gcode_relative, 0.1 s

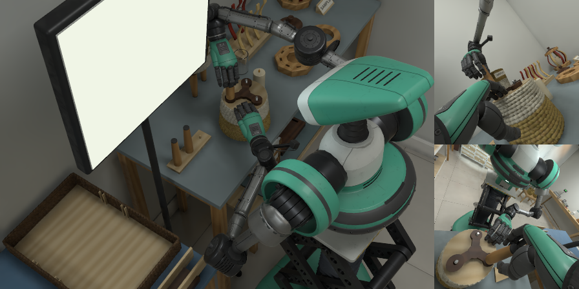R 539 -85 245, -1 0 -100, -90 43 1, 36, tips 15 21 124, 21 72 125, 4 73 125, -13 73 122, -28 75 109. L 442 -79 115, 63 -42 -65, -59 28 -76, 78, tips 15 0 124, 21 -93 126, 4 -93 125, -13 -94 121, -28 -95 107. Base. Camera -351 832 1506, 45 -43 -78, -72 -69 -4

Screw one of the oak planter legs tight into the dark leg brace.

T1 G91 G1 X0.0 Y0.0 Z0.0 A0.0 B0.0 C0.0 S36.2
T2 G91 G1 X0.0 Y0.0 Z0.0 A0.0 B0.0 C0.0 S63.2
T2 M100 (middle) -0.4 0.1 1.0
